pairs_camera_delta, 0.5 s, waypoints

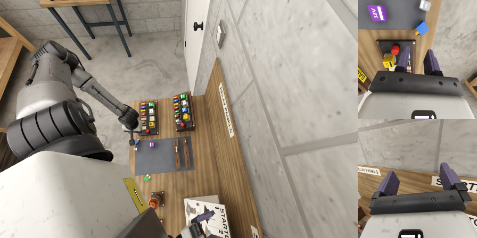R 117 341 419, 83 -53 -20, 38 79 -48, 94. L -253 76 829, -8 49 87, -100 -7 -5, 35. Base. Head 56 69. Camera 907, 0 -36 -93

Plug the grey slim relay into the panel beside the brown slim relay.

R: position x=+0 y=+0 z=+0 | L: position x=-12 y=+87 z=-8 rotation rx=-29.1 ry=+2.2 rz=+2.2 | base forward=+0 left=+0 turn_left=+0.0 | head pan=-0.1 tilt=+0.0
